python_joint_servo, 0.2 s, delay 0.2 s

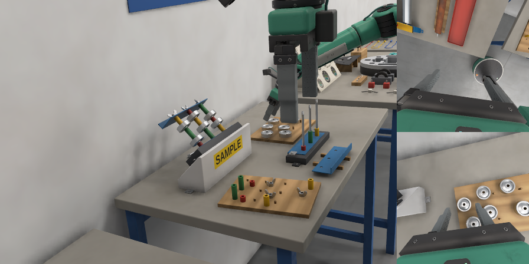R joints 90 52 -112 80 -106 47 45, 744 -423 104, 45 -5 -89, -12 -99 -1, 61. L joints 24 111 -6 103 113 -103 10, 392 579 453, 0 0 -100, 0 -100 0, 110. Torso joints 724. Base. Camera 264 1134 611, 43 -84 -32, -90 -43 -10
right.servo_j([1.572, 0.907, -1.958, 1.397, -1.853, 0.814, 0.793])
right.gripper.move(0.061)
left.servo_j([0.413, 1.930, -0.101, 1.797, 1.976, -1.804, 0.181])
left.gripper.move(0.110)
torso.move(0.724)
base.move(0.000, 0.000, 0.000)

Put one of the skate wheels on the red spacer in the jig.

right.servo_j([1.527, 0.838, -1.957, 1.277, -1.821, 0.766, 0.751])
left.servo_j([0.419, 1.929, -0.106, 1.799, 1.976, -1.804, 0.182])
